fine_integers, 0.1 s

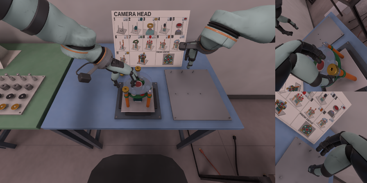R 499 -207 196, -1 -1 -100, 98 -20 -1, 34, tips 13 16 105, 20 63 105, 5 63 105. L 400 45 174, 0 0 -100, -18 98 0, 39, tips 13 -13 105, 20 -65 105, 5 -65 106. Base. Head 0 48. Camera 132 -1 509, 58 0 -82, 0 -100 0
49863,-20738,19649,24321,19860,-157,3357,1254,1639,10486,1997,6252,10549,497,6261,10511,39974,4528,17404,2759,-31254,73,3945,1286,-1303,10452,1983,-6511,10539,488,-6504,10557,0,0,0,-13,8386

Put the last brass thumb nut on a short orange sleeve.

52487,-16372,18297,23536,20812,30,3906,1259,1371,10482,1995,6537,10543,494,6547,10506,39787,4583,17483,9849,-29794,74,3901,1317,-1349,10436,1981,-6505,10542,486,-6507,10553,3,5,0,-19,8373
